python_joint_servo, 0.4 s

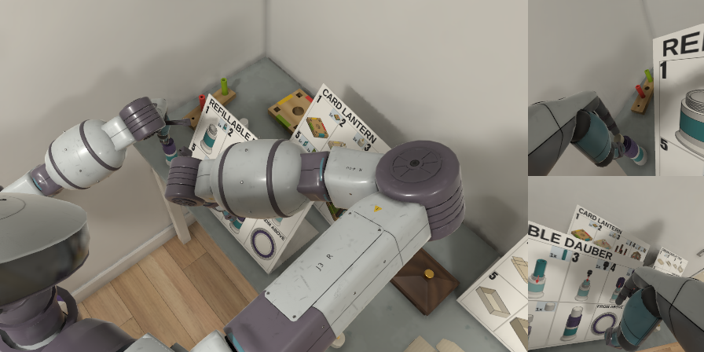R joints 110 18 -117 128 -115 99 -24, 480 -9 204, 0 0 -100, 72 -70 0, 31, tips 21 22 153, 22 94 154, 8 54 93. L joints 24 39 -18 122 6 -103 67, 586 359 140, 2 3 -100, -71 -70 -3, 6, tips 22 -39 153, 24 -75 155, 9 -56 79. Torso joints 547. Base. Camera 74 -327 1191, 44 29 -85, 55 -83 0
right.servo_j([1.926, 0.321, -2.049, 2.235, -2.003, 1.735, -0.416])
right.gripper.move(0.031)
right.move_thumb(0.021, 0.022, 0.153)
right.move_index(0.022, 0.094, 0.154)
right.move_middle(0.008, 0.054, 0.093)
left.servo_j([0.420, 0.687, -0.307, 2.127, 0.113, -1.806, 1.171])
left.gripper.move(0.006)
left.move_thumb(0.022, -0.039, 0.153)
left.move_index(0.024, -0.075, 0.155)
left.move_middle(0.009, -0.056, 0.079)
torso.move(0.547)
base.move(0.000, 0.000, 0.000)

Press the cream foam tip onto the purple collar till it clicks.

right.move_thumb(0.022, 0.023, 0.153)
right.move_index(0.021, 0.094, 0.154)
left.servo_j([0.418, 0.686, -0.308, 2.122, 0.111, -1.804, 1.171])
left.gripper.move(0.000)
left.move_thumb(0.024, -0.051, 0.150)
left.move_index(0.026, -0.063, 0.151)
